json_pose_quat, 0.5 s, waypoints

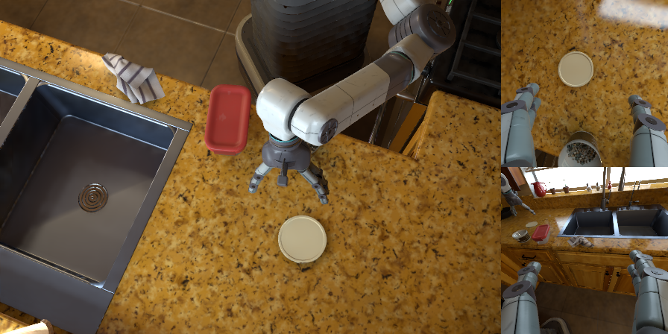R 500 -39 262, 47 76 -46, 83 -55 -7, 126, tips 0 -75 146, 12 74 147, -12 74 147. L 439 754 136, 10 35 -93, 84 -52 -11, 126, tips 0 75 146, 12 -74 147, -12 -74 146. Camera 600 1027 1151, -10 -33 -94, -92 40 -4
{"right": {"position": [0.500, -0.039, 0.262], "rotation": [0.272, -0.759, -0.389, -0.446], "gripper": 0.126, "thumb": [0.000, -0.075, 0.146], "index": [0.012, 0.074, 0.147], "middle": [-0.012, 0.074, 0.147]}, "left": {"position": [0.439, 0.754, 0.136], "rotation": [0.135, -0.863, -0.469, -0.128], "gripper": 0.126, "thumb": [0.000, 0.075, 0.146], "index": [0.012, -0.074, 0.147], "middle": [-0.012, -0.074, 0.146]}}

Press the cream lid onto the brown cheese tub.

{"right": {"position": [0.500, -0.039, 0.263]}, "left": {"position": [0.429, 0.823, 0.104], "rotation": [0.078, -0.871, -0.464, -0.143], "thumb": [0.000, 0.074, 0.146], "middle": [-0.012, -0.074, 0.147]}}
